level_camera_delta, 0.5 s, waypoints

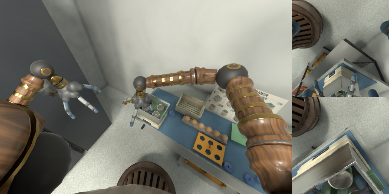R -37 728 437, -3 100 0, 41 1 91, 179, tips 0 -141 158, 140 0 160, 0 57 179, -58 0 179. L -377 591 404, 27 96 3, -76 20 62, 195, tips 0 110 179, 110 0 179, 0 -110 179, -110 0 179. Base. Camera 1686, 0 79 61, 100 0 0

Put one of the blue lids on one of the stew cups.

R509440502500484499501t500500500i500500500m500500500r500500500 B500500500
